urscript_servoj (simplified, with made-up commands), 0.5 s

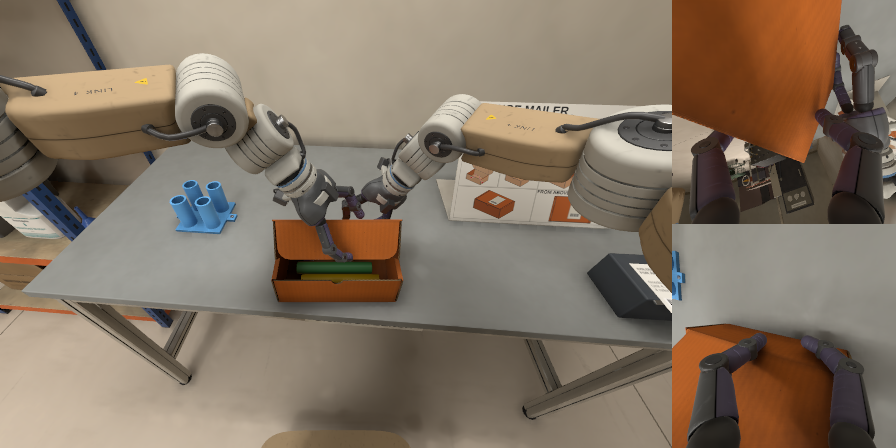R joints 97 7 -109 55 -49 19 -124, 565 -52 852, 21 42 -88, 7 -91 -42, 40, tips 0 -29 146, 0 28 146. L joints 104 12 -97 85 -51 15 -30, 450 -32 934, 8 -55 -83, 92 -27 27, 74, tips 0 45 146, 0 -46 146. Torso joints 428. Base. Head 0 45. Camera 111 0 1299, 71 0 -71, 0 -100 0
right: servoj([1.6997, 0.1190, -1.8995, 0.9611, -0.8484, 0.3384, -2.1646])
right: rq_move(174)
right: set_thumb([0.000, -0.029, 0.146])
right: set_index([0.000, 0.028, 0.146])
left: servoj([1.8156, 0.2065, -1.6982, 1.4756, -0.8962, 0.2620, -0.5266])
left: rq_move(105)
left: set_thumb([0.000, 0.045, 0.146])
left: set_index([0.000, -0.046, 0.146])
set_torso([0.428])
set_base([0.000, 0.000, 0.0000])
set_head([-0.0013, 0.7837])

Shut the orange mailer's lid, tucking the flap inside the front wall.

right: servoj([1.6996, 0.1183, -1.9000, 0.9597, -0.8485, 0.3396, -2.1648])
right: set_index([0.000, 0.028, 0.147])
left: servoj([1.7415, 0.2310, -1.7191, 1.5809, -0.8539, 0.1193, -0.5128])
left: rq_move(124)
left: set_thumb([0.000, 0.040, 0.146])
left: set_index([0.000, -0.038, 0.146])
set_base([0.000, 0.000, -0.0001])
